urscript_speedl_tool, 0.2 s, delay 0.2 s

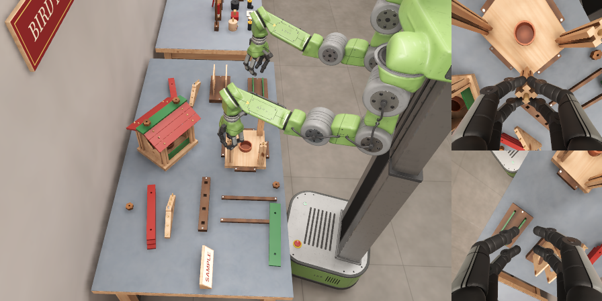R 150 1053 1308, 0 100 0, -81 0 -59, 22, tips 18 -19 147, 18 19 146, -18 19 146, -18 -19 147. L 33 1114 926, 0 100 0, 70 0 -71, 0, tips 19 7 145, 18 -8 145, -18 -7 145, -18 6 145. Base. Camera 1254, 1 78 62, 100 -1 0

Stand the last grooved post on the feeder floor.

speedl(in_tool([0.000, 0.000, 0.000, 0.00, 0.00, 0.00]), a=5) # right
rq_move(211) # right
set_thumb([0.000, 0.000, 0.000]) # right
set_index([0.000, 0.000, 0.000]) # right
set_middle([0.000, 0.000, 0.000]) # right
set_ring([0.000, 0.000, 0.000]) # right
speedl(in_tool([-0.001, 0.001, 0.025, 0.00, 0.00, 0.00]), a=5) # left
rq_move(255) # left
set_thumb([0.000, 0.000, 0.000]) # left
set_index([0.000, 0.000, 0.000]) # left
set_middle([0.000, 0.000, 0.000]) # left
set_ring([0.000, 0.000, 0.000]) # left
set_base([0.000, 0.000, 0.00])
